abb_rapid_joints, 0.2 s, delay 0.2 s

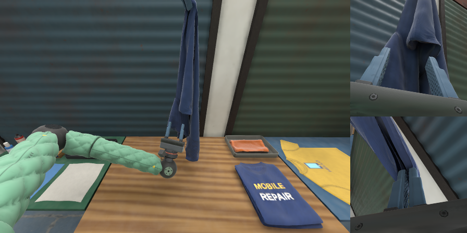R joints 143 22 -102 93 85 -101 115, 745 -42 1667, 70 -38 -60, 66 66 35, 4. L joints 82 32 -113 121 -76 -97 -69, 671 -4 1195, 57 -20 80, -29 -96 -3, 55. Torso joints 747. Base. Head 0 29. Camera 155 2 1533, 87 0 -49, 0 -100 0
T_ROB_R: MoveAbsJ [143.0,22.4,-101.6,93.4,84.8,-100.5,114.7], vmax, fine, tool0;
T_ROB_R: g_MoveTo 4.0;
T_ROB_L: MoveAbsJ [81.8,32.3,-113.3,120.8,-75.8,-96.7,-69.1], vmax, fine, tool0;
T_ROB_L: g_MoveTo 55.0;
Set_torso [747.3];
Set_base [0.0,0.0,0.0];
Set_head [0.1,28.6];

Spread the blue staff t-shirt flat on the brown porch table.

T_ROB_R: MoveAbsJ [143.1,22.3,-101.6,93.2,84.8,-100.6,114.7], vmax, fine, tool0;
T_ROB_R: g_MoveTo 0.0;
T_ROB_L: MoveAbsJ [82.0,31.7,-113.4,119.0,-78.6,-97.0,-81.5], vmax, fine, tool0;
Set_torso [746.4];
